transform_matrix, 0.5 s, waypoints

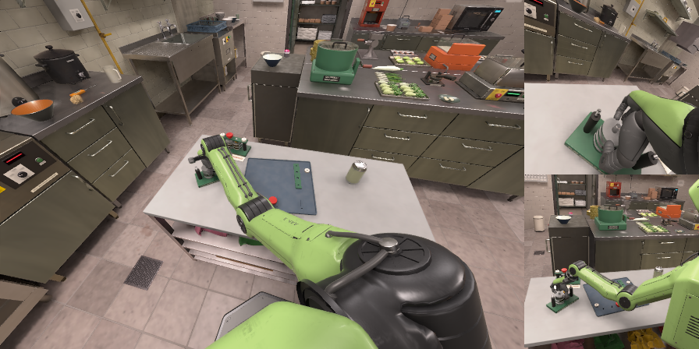R 711 -75 59, 0 10 -99, 100 5 0, 26, tips 17 19 107, 17 76 108, 6 45 63, -10 43 56. Head -28 49. Camera 119 -37 633, 58 -31 -75, -48 -88 0
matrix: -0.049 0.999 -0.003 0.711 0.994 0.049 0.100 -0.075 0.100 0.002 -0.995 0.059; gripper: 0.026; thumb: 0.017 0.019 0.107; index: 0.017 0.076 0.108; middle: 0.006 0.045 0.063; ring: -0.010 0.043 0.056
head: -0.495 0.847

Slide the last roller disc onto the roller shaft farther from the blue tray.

matrix: -0.049 0.999 -0.002 0.711 0.994 0.049 0.101 -0.075 0.101 0.003 -0.995 0.059; gripper: 0.034; thumb: 0.016 0.015 0.109; index: 0.016 0.081 0.111; ring: -0.011 0.042 0.056
